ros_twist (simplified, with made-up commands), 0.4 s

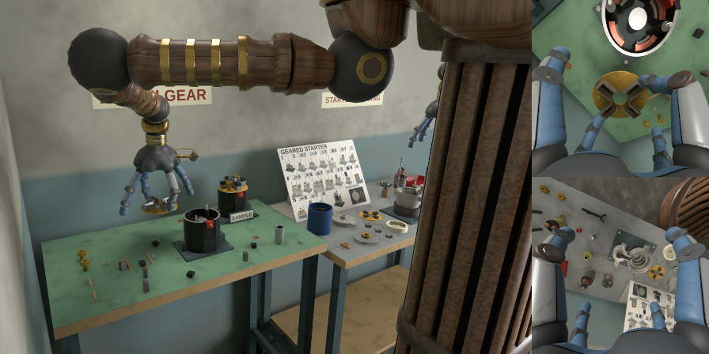R 389 -636 1060, 0 0 -100, 44 90 0, 195, tips 0 -110 179, 109 0 179, 0 109 179, -109 0 179. L 651 429 945, 1 1 -100, -98 -22 -2, 95, tips 0 56 179, 117 0 177, 0 -58 179, -116 0 177. Base. Camera -393 791 1373, 77 -56 -31, -58 -81 3

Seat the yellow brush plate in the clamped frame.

right_twist: {linear: {x: 0.000, y: 0.000, z: 0.000}, angular: {x: 0.00, y: 0.00, z: 0.00}}
right_gripper: {position: 0.195}
right_thumb: {thumb_x: 0.000, thumb_y: 0.000, thumb_z: 0.000}
right_index: {index_x: 0.000, index_y: 0.000, index_z: 0.000}
right_middle: {middle_x: 0.000, middle_y: 0.000, middle_z: 0.000}
right_ring: {ring_x: 0.000, ring_y: 0.000, ring_z: 0.000}
left_twist: {linear: {x: -0.169, y: -0.169, z: 0.066}, angular: {x: -0.01, y: 0.02, z: -0.53}}
left_gripper: {position: 0.080}
left_thumb: {thumb_x: 0.000, thumb_y: 0.000, thumb_z: 0.000}
left_index: {index_x: 0.000, index_y: 0.000, index_z: 0.000}
left_middle: {middle_x: 0.000, middle_y: 0.000, middle_z: 0.000}
left_ring: {ring_x: 0.000, ring_y: 0.000, ring_z: 0.000}
cmd_vel: {linear: {x: 0.000, y: 0.000}, angular: {z: 0.000}}
